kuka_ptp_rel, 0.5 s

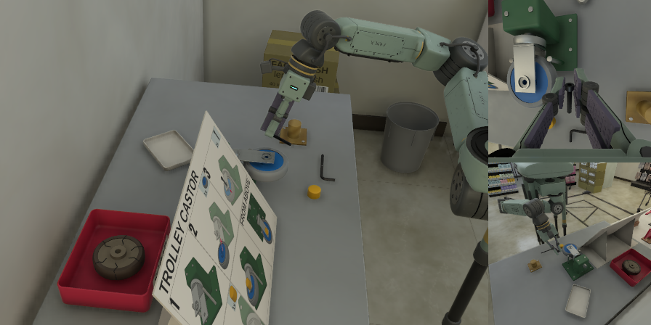R joints 92 101 -70 112 -66 80 24, 658 -183 938, 33 24 -91, 4 -97 -24, 12. Torso joints 563. Base. Camera 582 824 1653, 10 -77 -63, -99 -16 3

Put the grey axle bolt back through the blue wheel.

PTP_REL {A1 7.39, A2 -13.97, A3 8.48, A4 11.20, A5 -2.31, A6 -12.65, A7 -10.90}
GRIP(0.0)
